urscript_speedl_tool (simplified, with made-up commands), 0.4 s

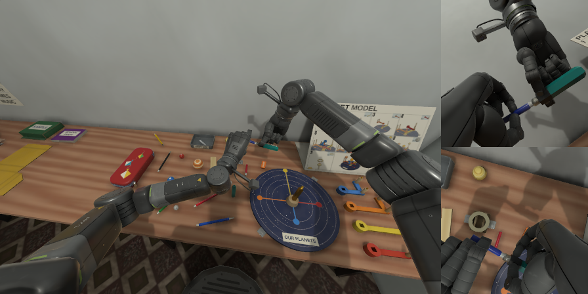R 147 400 406, -46 75 -47, 28 63 73, 4, tips 17 33 107, 18 59 109, 7 45 63, -10 43 56, -21 42 51. L 103 395 440, 39 49 78, -24 87 -43, 0, tips 17 -37 106, 19 -53 108, 6 -45 63, -10 -43 56, -22 -42 51. Head 9 38. Camera 554, -1 70 71, 100 2 0

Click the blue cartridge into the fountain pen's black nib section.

right: speedl(in_tool([0.000, 0.000, 0.000, 0.00, 0.00, 0.00]), a=5)
right: rq_move(255)
right: set_thumb([-0.003, -0.001, -0.002])
right: set_index([0.000, 0.000, 0.000])
right: set_middle([0.000, 0.000, 0.000])
right: set_ring([0.000, 0.000, 0.000])
right: set_little([0.000, 0.000, 0.000])
left: speedl(in_tool([0.006, 0.001, 0.001, 0.00, 0.00, 0.00]), a=5)
left: rq_move(254)
left: set_thumb([-0.004, 0.000, -0.005])
left: set_index([0.000, 0.000, 0.004])
left: set_middle([0.000, 0.000, 0.000])
left: set_ring([0.000, 0.000, 0.000])
left: set_little([0.000, 0.000, 0.000])
set_head([0.00, 0.00])
